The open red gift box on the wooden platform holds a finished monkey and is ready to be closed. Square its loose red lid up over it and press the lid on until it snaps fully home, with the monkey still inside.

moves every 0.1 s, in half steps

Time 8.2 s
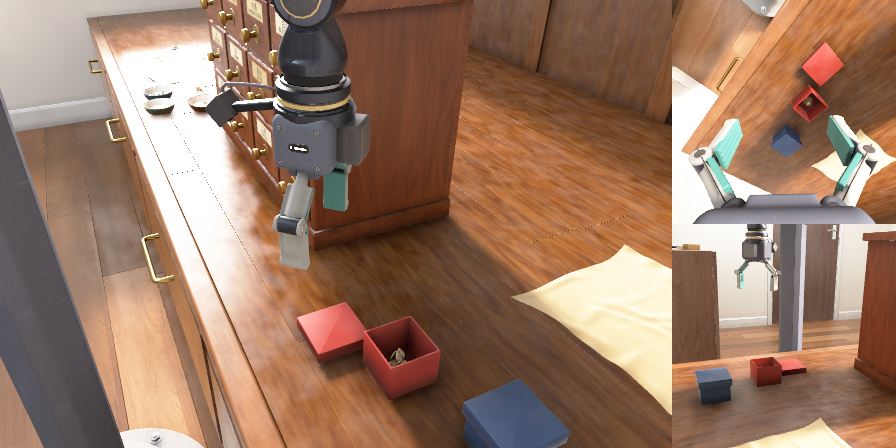C533 R497577360500600500533500594096e509446356

hold
R500508506500506500500
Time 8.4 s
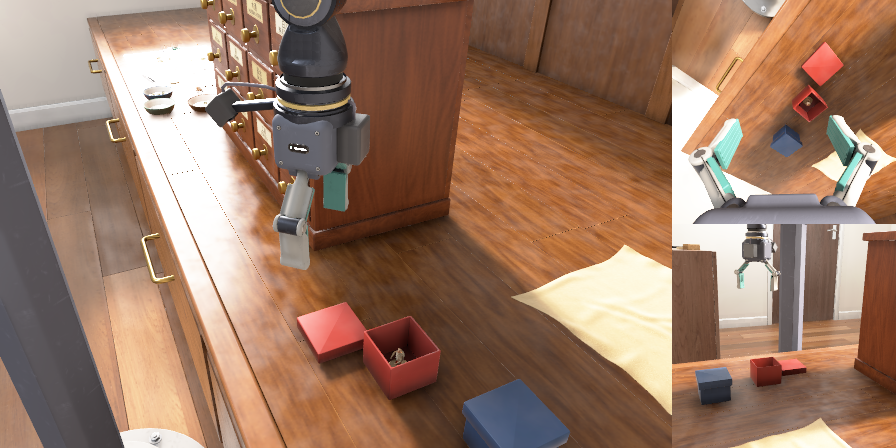C533 R497577360500600500534500594096e509446356

R502522516500516500500
R504538527500524500500
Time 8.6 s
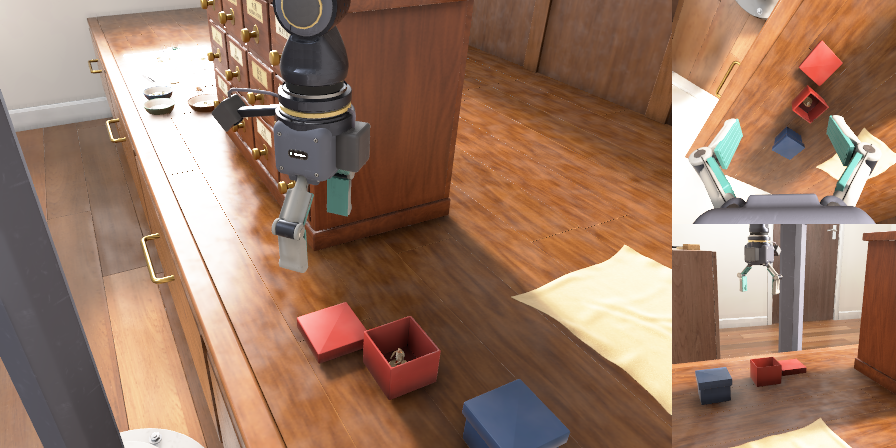C533 R497579362500600500539500592096e509449357

R506548534500528500500
R506552541500530500500
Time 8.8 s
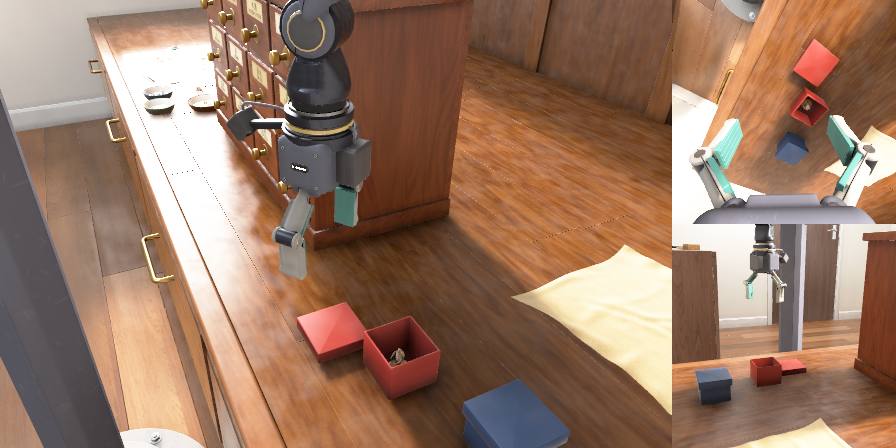C533 R498586366500600500551500586096e511454360

R505556543500534500500
R507560543500534500500
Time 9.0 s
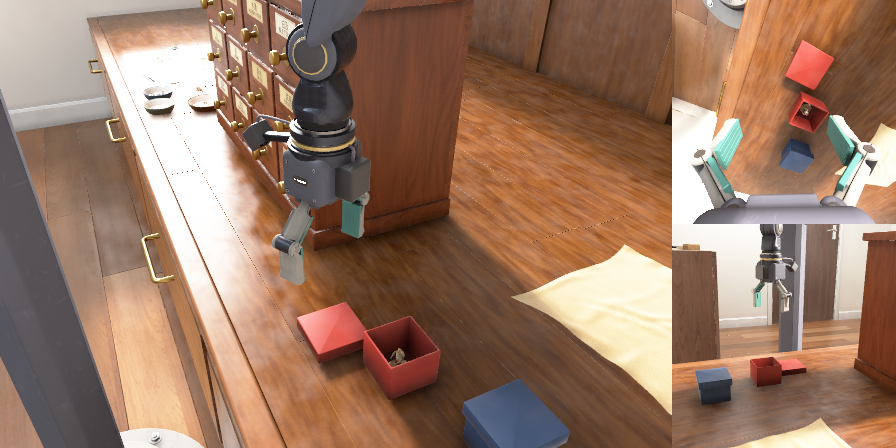C533 R498593371499600500562500579096e512461363

R507560543501534498500
R505560543501536498500
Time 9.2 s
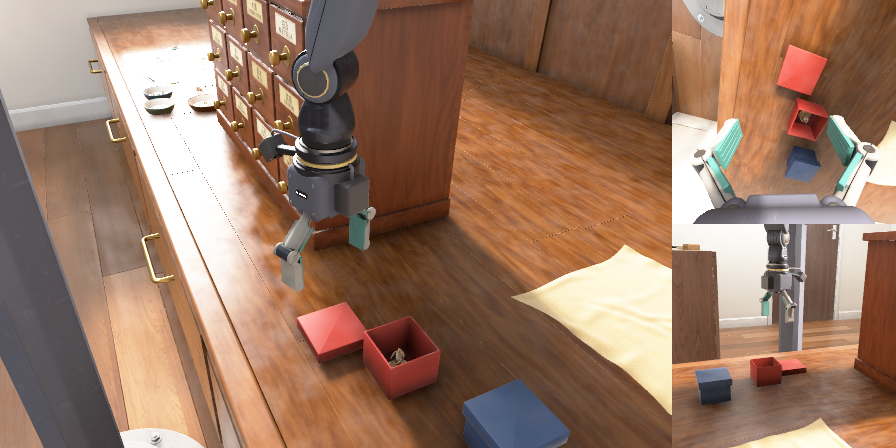C533 R499599376500600500572500570096e513468366

R504562538500534500500
R506564534500532500500
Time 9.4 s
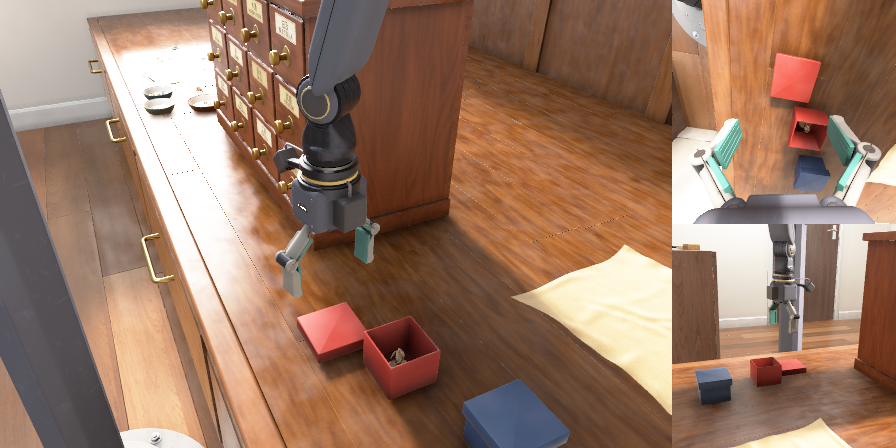C533 R500607380500600500580501560096e513475369

R505566532501530498500
R503564525501526498500
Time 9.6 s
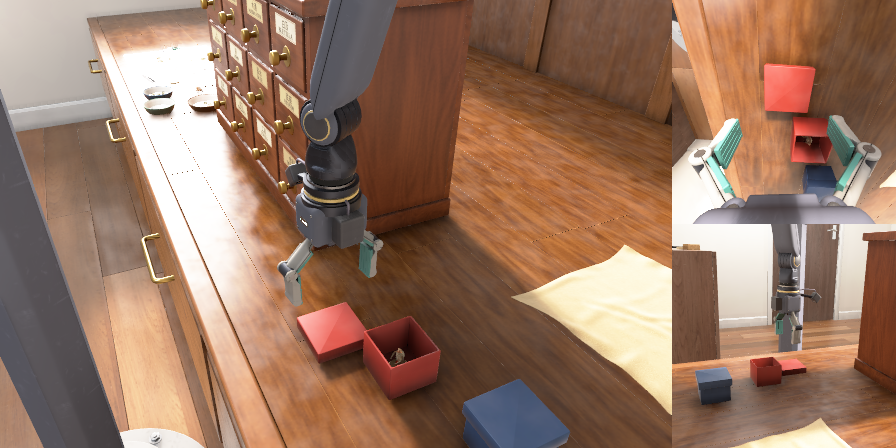C533 R500614383500600500587500550096e512483371

R502558518500520500500
R502548511500514500500
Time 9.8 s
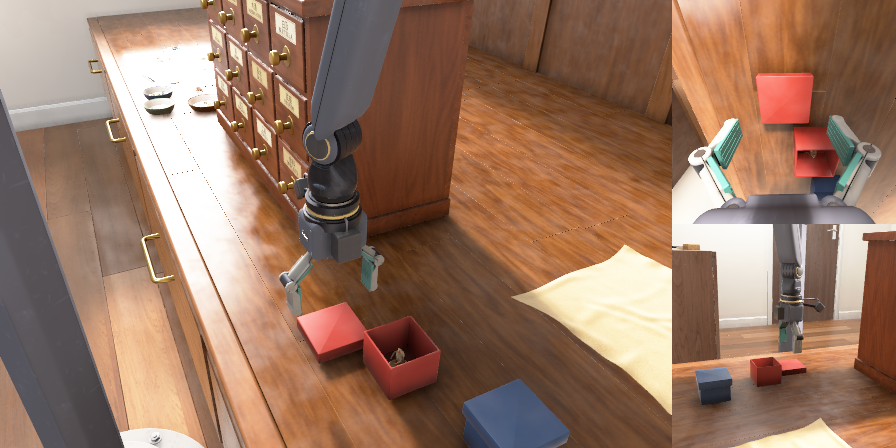C533 R500620385500600500590501544096e511489373

R502538505
R501522503
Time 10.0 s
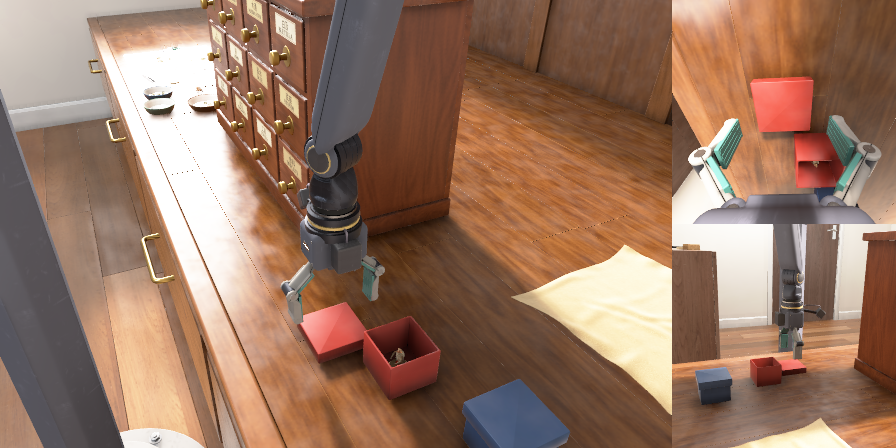C533 R501624386500600500591500542096e510493375

R500508500
hold
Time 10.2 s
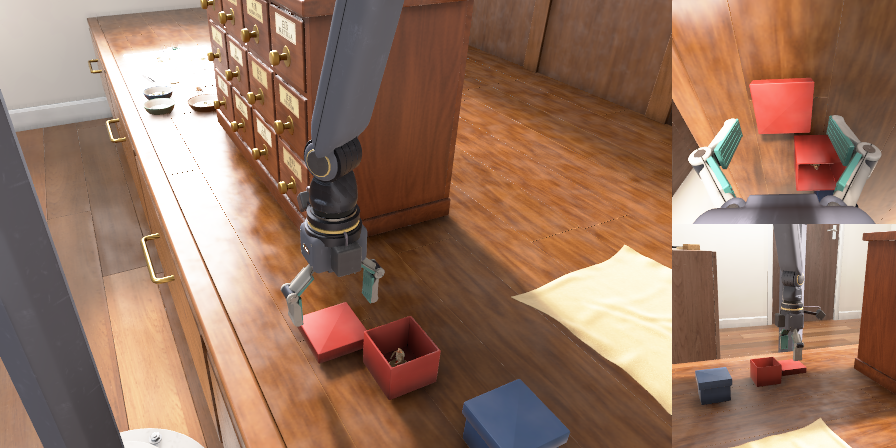C533 R501625386500600500590500543096e509494375

hold
R498504499
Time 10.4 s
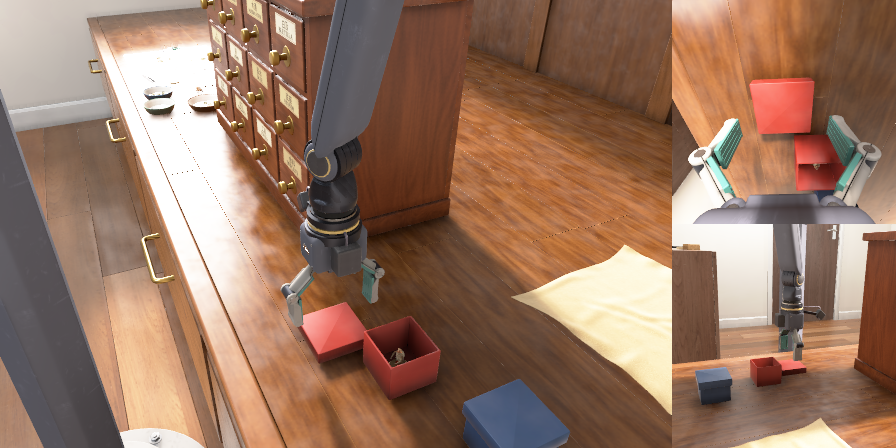C533 R501625386500600500590500543096e509494375

R498520499
R498538499
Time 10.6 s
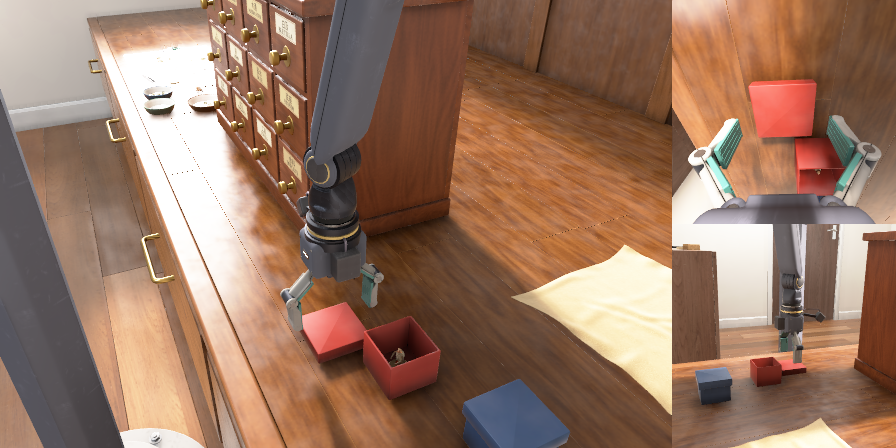C533 R500628386500600500590500543096e509496375

R500544500
R500540500
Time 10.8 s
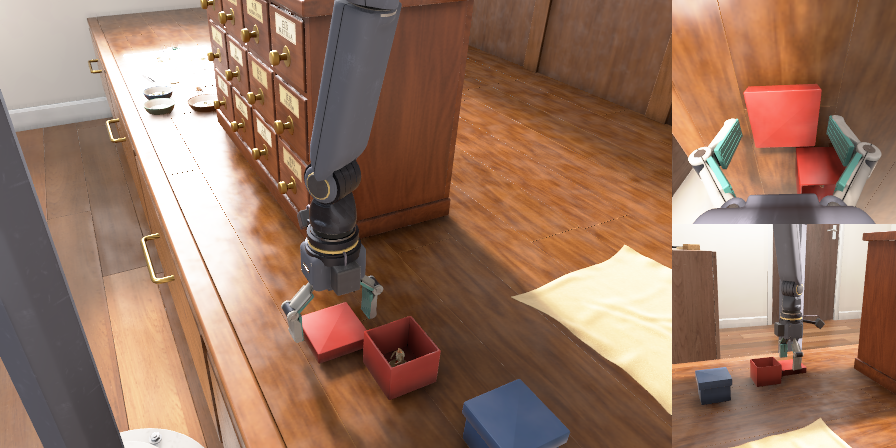C533 R500633385500600500590500543096e507501376

R500522500
R500506500
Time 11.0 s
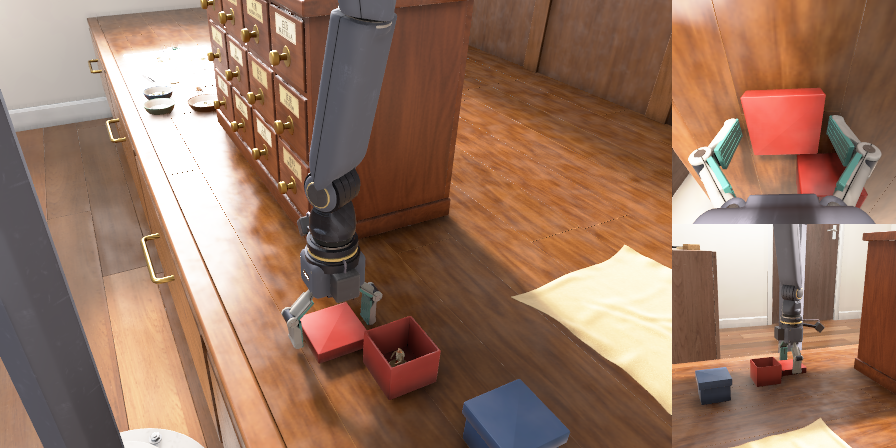C533 R500634385500600500590500543096e505503377

hold
R500500500500500500476
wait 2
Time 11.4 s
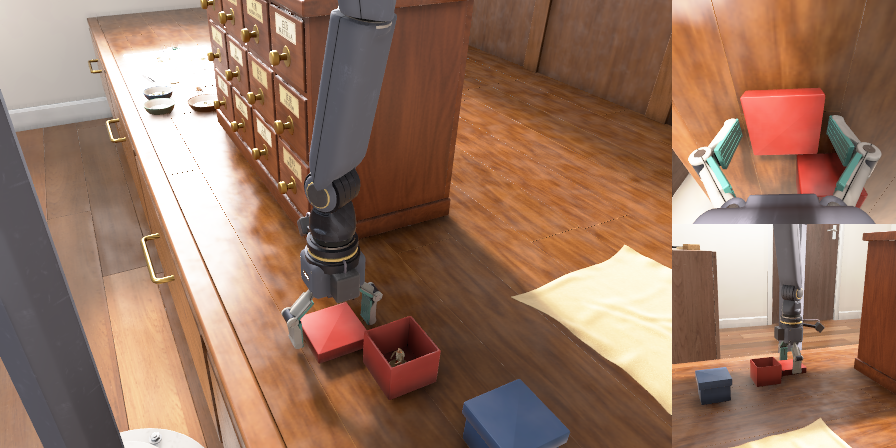C533 R500634385500600500590500543096e505504377

hold
hold
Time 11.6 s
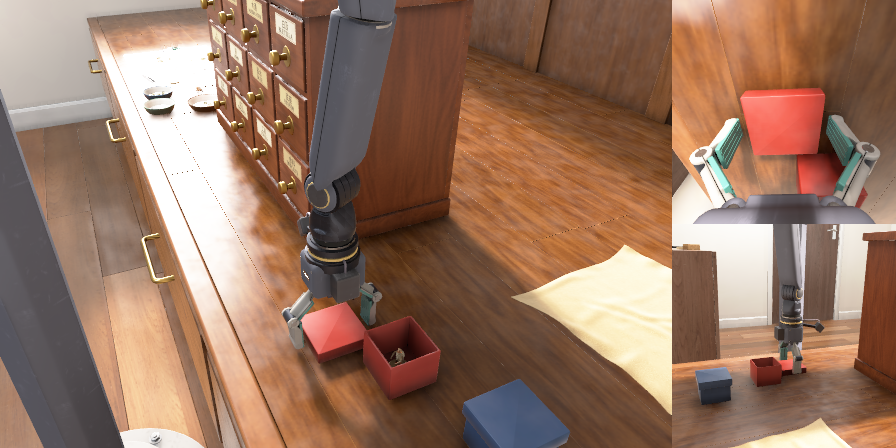C533 R500634385500600500590500543093e505503377

hold
hold
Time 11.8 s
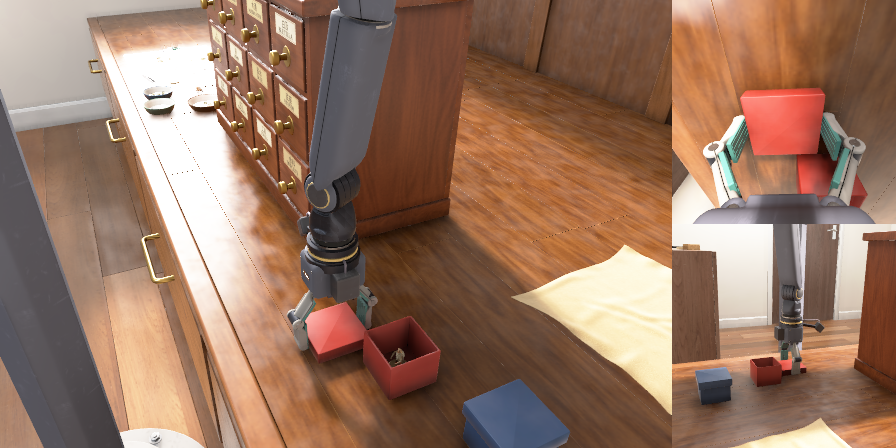C533 R500634385500600500590500543078e505503377

hold
hold
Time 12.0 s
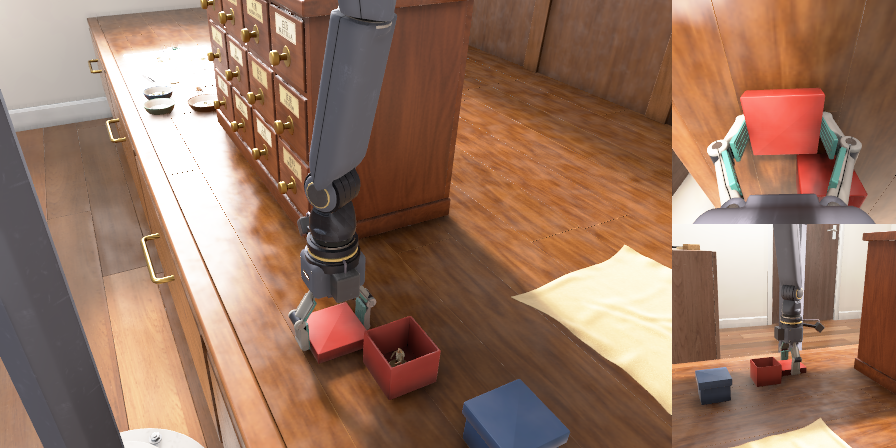C533 R500634385500600500590500543077e505503377

hold
R500500500500500500492
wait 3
